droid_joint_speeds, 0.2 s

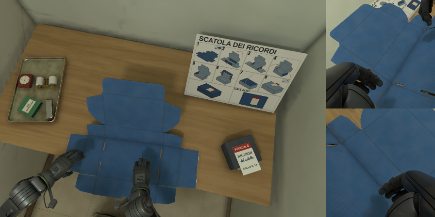R joints 34 38 -47 116 25 -70 37, 520 -106 845, 14 5 -99, 93 33 15, 75, tips 13 -5 105, 18 81 106, 4 83 105, -10 83 102, -23 82 89. L joints 8 30 -19 129 22 -70 17, 481 143 867, 27 -10 -96, -90 34 -29, 70, tips 13 0 105, 18 -80 106, 3 -84 105, -11 -84 102, -23 -82 89. Torso joints 681. Base. Camera 495 -219 1769, 32 10 -94, 27 -96 -1

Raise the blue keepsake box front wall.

[0.27, -0.35, -0.11, -0.65, 0.11, 0.02, -0.22, 0.31, 0.001, 0.035, 0.000, -0.001, -0.030, 0.002, 0.000, -0.034, 0.000, 0.000, -0.040, 0.000, 0.000, -0.032, 0.004, -0.34, -0.22, -0.24, 0.16, -0.59, 0.35, 0.06, 0.37, 0.000, -0.022, 0.000, 0.000, 0.024, 0.001, 0.000, 0.035, 0.000, 0.000, 0.035, 0.000, 0.000, 0.030, 0.004, 0.000, 0.000, 0.000, 0.00]
